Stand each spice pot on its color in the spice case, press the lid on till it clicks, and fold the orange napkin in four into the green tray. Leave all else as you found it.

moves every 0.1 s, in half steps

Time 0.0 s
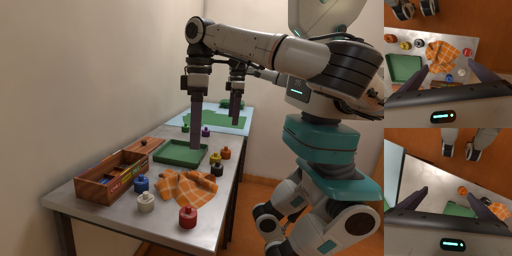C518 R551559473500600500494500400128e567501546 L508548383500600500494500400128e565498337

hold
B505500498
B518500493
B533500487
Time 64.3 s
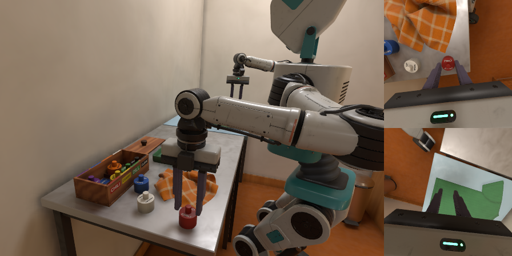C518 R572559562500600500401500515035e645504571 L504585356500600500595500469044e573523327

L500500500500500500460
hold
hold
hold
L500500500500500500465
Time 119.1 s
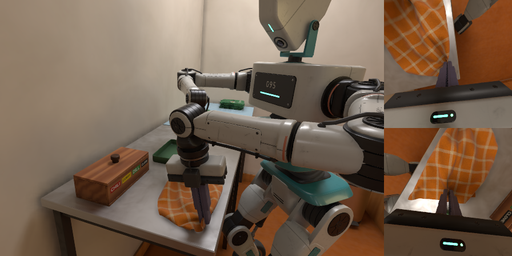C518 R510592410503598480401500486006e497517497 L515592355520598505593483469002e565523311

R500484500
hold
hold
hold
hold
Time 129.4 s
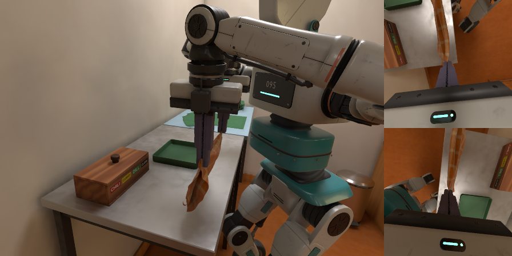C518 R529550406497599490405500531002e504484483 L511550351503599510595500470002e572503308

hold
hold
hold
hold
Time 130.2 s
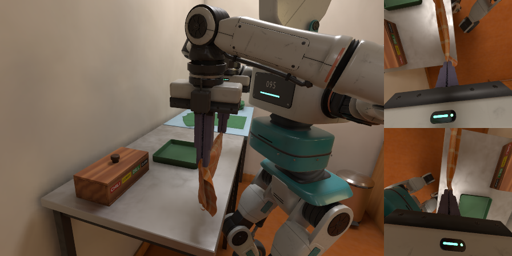C518 R529550406497599490405500531002e504484483 L511550351503599510595500470002e572503308

hold
hold
hold
L502500500
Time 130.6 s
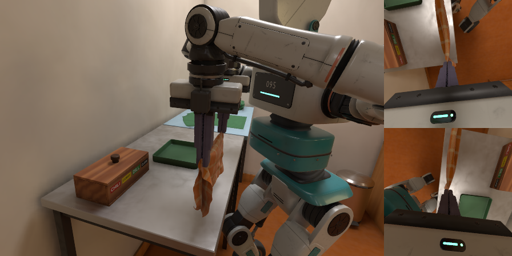C518 R529550406497599490405500531002e504484483 L511550351503599510595500470002e572503308

hold
L500500500
hold
hold
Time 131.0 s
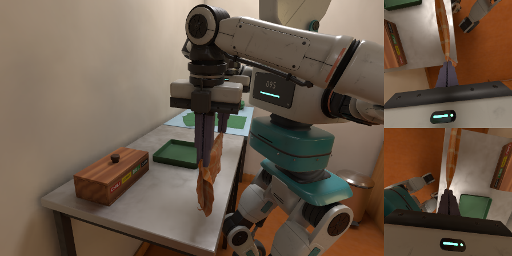C518 R529550406497599490405500531002e504484483 L511550351503599510595500470002e572503307

hold
hold
hold
hold
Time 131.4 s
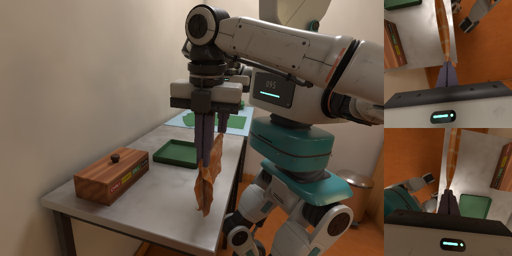C518 R529550406497599490405500531002e504484483 L511550351503599510595500470002e572503307

hold
hold
hold
R519502495 L519502495
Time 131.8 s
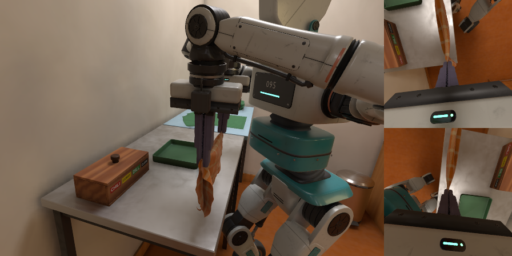C518 R530550406497599490405500531002e504484483 L512550351503599510595500469002e572503307

R541504489 L541504489
R558506485e513480466 L556506485
R564508484 L564508484
R566512483 L568512483
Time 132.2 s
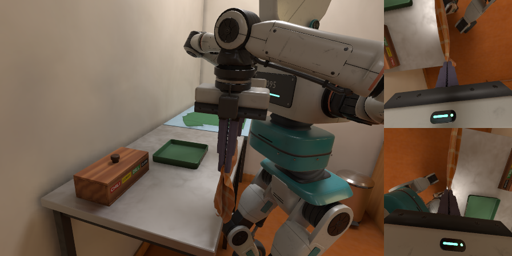C518 R542551403497599490405500531002e507481475 L524551347502600510595501470002e582504302

R562520484 L564520484
R547538489 L547538489
R527556494 L528556496e535516488
R512566498 L512566498
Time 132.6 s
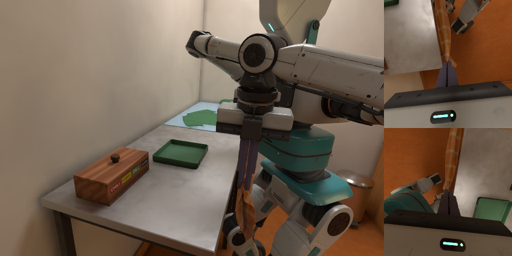C518 R551561400497600491405500531002e509481467 L533561345503599510595500470002e593508298

R502568502 L500566500
R481556509 L481556507
R460542514 L460542514
R442524519 L443524521
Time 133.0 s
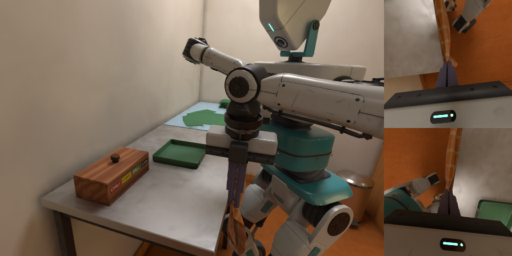C518 R546573403497600491405500531002e506487467 L528573347504599510595499469002e589512299

R435510522 L435512522
R431508523 L430508521
R428510521 L428510521
R426514520 L426514520
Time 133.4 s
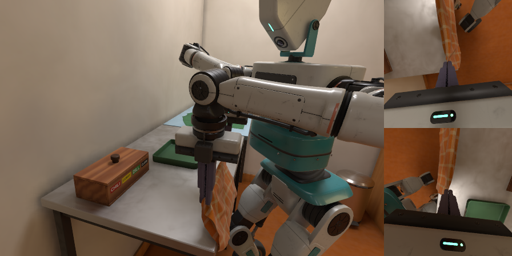C518 R530575407498599490405501531002e502492480 L512575352504599510595499469002e575513305

R426518520 L424518520e441498536
R426522520e494516539 L424522520
R426526520 L426524520
R426528520 L428528519
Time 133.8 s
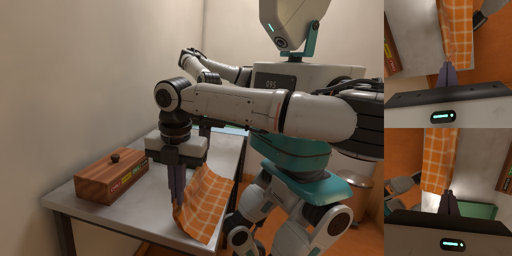C518 R514580412498600490405501531002e500496489 L496580357504599510595499469002e561513314

R428532519 L430532519
R432532519 L432532519
R436532518 L434532519
R436532518 L434534519
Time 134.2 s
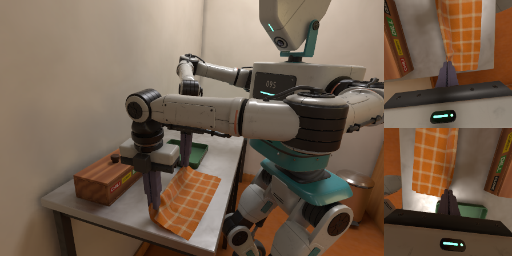C518 R498587416498600490405501531002e499502495 L481587361504599510595499469002e550517325

R438532518 L436534516
R446526517 L448528514
R459520512 L459520511
R479510505 L479510505
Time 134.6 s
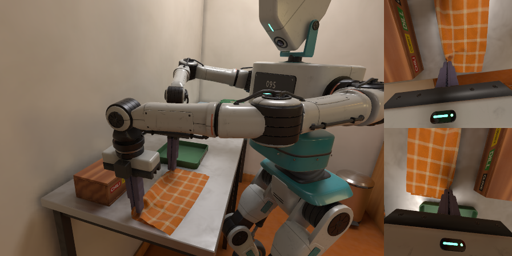C518 R488593419498600490405501531002e498506498 L470593364504599510595500469002e541520339

L494504501
R500500500500500502500
hold
hold
R500500500500500500522 L500500500500500500522
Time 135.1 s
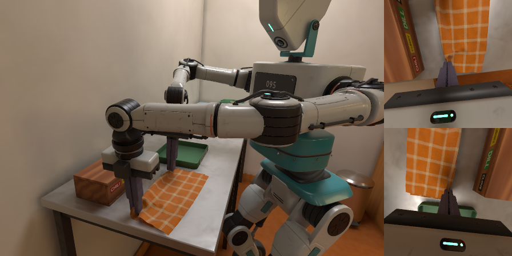C518 R488593419497599490405500531002e498507498 L470593364503599510595500469002e541521340

hold
hold
hold
R500496500 L500496500
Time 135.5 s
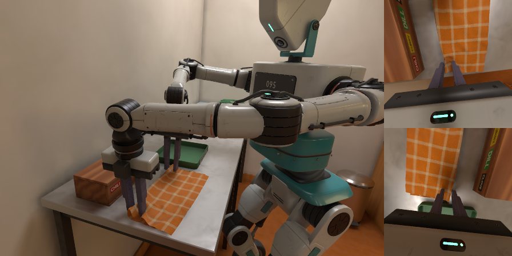C518 R488593419497599490405500531024e498507498 L470593364503599510595500469024e541521340

R500476500 L500476500
R500456498498496500500 L504456501502498500500
R495448493498486498500e505474503 L519448503502486502500
R488452488497474496503 L533454505502474502503
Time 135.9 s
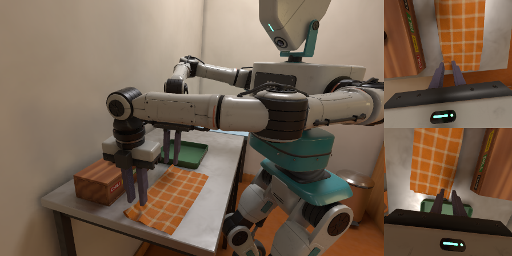C518 R487585419498599489403501526024e499503499 L472585364502599511597501474024e543517336

R486468486496466499500 L541466504504468501500
R484482486494464499505 L545480505506464501505
R484488486494464499500 L548486507508464501500
R483486484494464499507 L547488505508464501500
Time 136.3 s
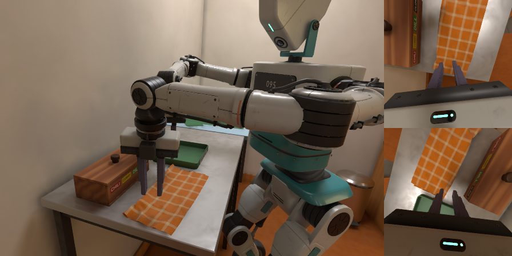C518 R484579416502599485400502499029e499503498 L481579365497599514600503500029e552515323

R483488484494464499500 L545486505508464499500
R483488484494466499500 L546486507508464499503
R485488484494466499500 L546488507508464499500
R485488482492464501503 L546488507508464499500
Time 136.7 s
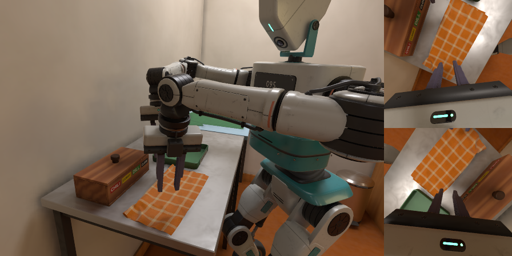C518 R480576412508598482404503472031e498505496 L492576367491598518596503528032e561514314

R489492481492464501500 L540490508508466499500
R493494481494464501500 L534496513506466499500
R496500476496464501500 L527500516504464499500
R502504473498464498500 L519504519504464499500
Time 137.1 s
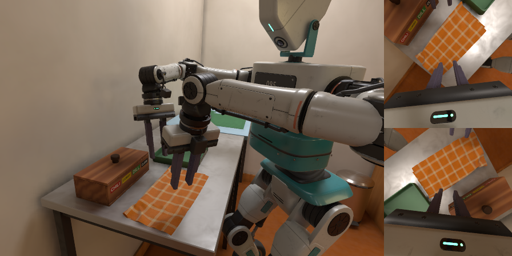C518 R478575408513597480415501447034e497508491 L499575369486597519585502553032e567514309

R505506471500464498500 L516508522502464500500
R505508471500466500500 L514508522502464500500
R507508470498466498500 L512508524502466502500
R507508470498464498500 L512508524500466502500e498492500
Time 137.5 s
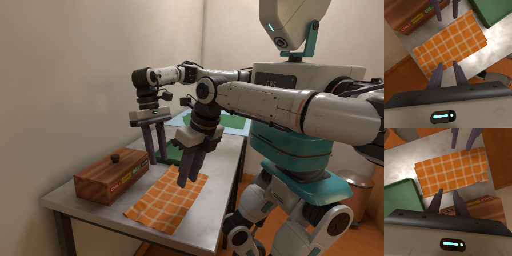C518 R480577401520597484433501426034e498510480 L502577374480597516567501574032e568514309

R507508468498464498500 L514508524502464502500
R507508468497466496500 L514508522503464504500
R507508470497466496500 L512508522503466504500
R506508473497468496500 L512508522505468503500
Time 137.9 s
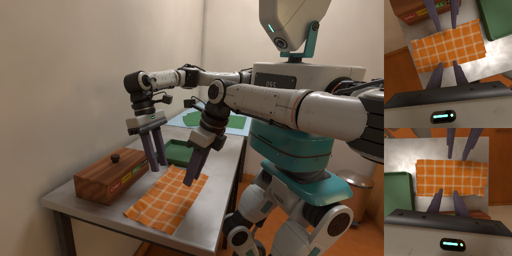C518 R481579394527596488456501410034e500513468 L505579380474596511545502590032e566513310

R504506477496474499500 L509506519505474503500
R503506483496482499500 L506504511502482502500
L503502506502490500500
R500500498500498500500
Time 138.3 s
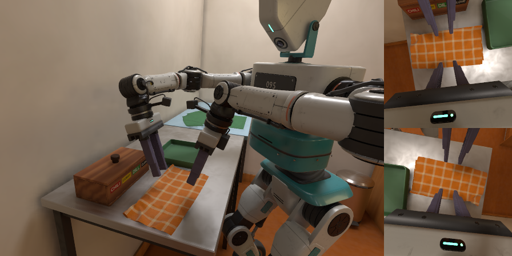C518 R482580391530595490469500405034e502515461 L507580382471595509531500595032e565514311

R500500500
hold
hold
hold
hold
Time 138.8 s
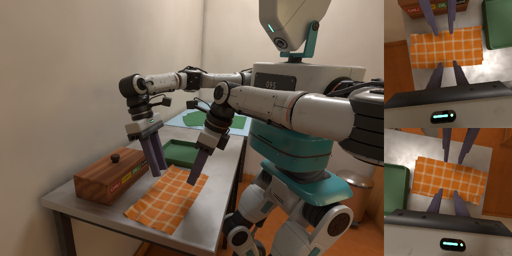C518 R482580391530595490469500405034e502515461 L507580382471595510531500595032e565514311

R496512499500504500497 L486514500498504500500
R492528499500506500496 L472528500498506500497
R488548500500508500500 L466548501500508500500
R490560500500508500500 L468558501502508502500
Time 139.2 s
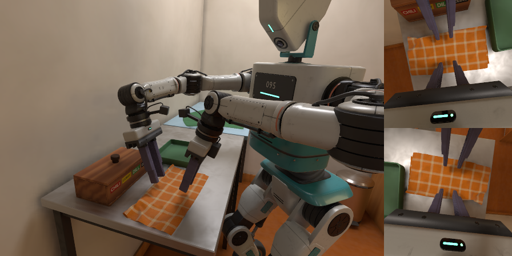C518 R480588391529595489465500406030e502518461 L501588383472595511535500594032e562517313

R496554499 L482554501
R498538500500502502500 L494538501
R500520500 L500518500
R500506500
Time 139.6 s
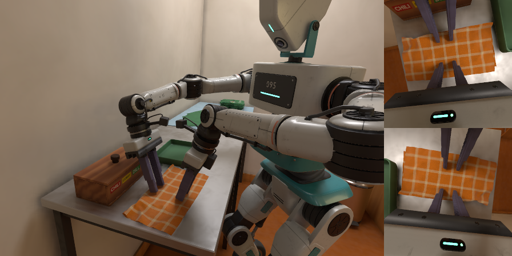C518 R480594391528595489463500407030e503522460 L499594383471595511536500593029e561521313

hold
L502506498500500498500
hold
R500506500500500500497 L502506498500500498497
hold
R500506500500500498497 L502506500500500500497
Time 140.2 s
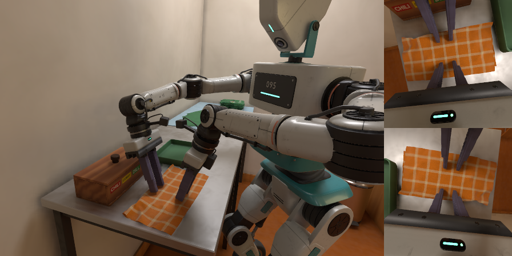C518 R480594391528595489463500407027e502522460 L499594383471595511537500593029e561521313

R500506500500500498497 L502506500500500500497
R500506500500500500497 L502506498500500498500
L502506498500500498497
R500506500500500500497
